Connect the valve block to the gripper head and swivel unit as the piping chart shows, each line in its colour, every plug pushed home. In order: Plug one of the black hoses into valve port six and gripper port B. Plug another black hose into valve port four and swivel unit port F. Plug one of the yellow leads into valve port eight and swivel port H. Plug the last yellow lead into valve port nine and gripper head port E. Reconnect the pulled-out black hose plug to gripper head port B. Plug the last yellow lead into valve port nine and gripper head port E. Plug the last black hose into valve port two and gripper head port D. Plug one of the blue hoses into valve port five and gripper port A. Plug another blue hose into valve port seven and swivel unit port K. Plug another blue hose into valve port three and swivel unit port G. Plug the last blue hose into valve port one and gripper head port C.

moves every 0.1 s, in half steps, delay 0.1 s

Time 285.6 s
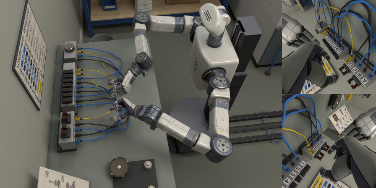C556 R456785452405530495511520403030t515516624i515578626m506544575r490540566l478539559e495769558 L461785416406530483511479403030t515484624i515422626m506456575r490460566l479461560e579780368

hold
hold
hold
hold
hold
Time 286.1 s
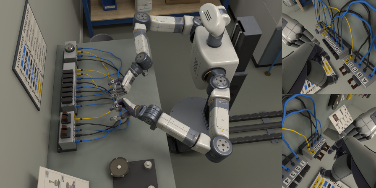C556 R456785452405530495511520403030t515516624i515578626m506544575r490540566l478539559e495769558 L461785416406531483511479403030t515484624i515422626m506456575r490460566l479461560e579780368

done
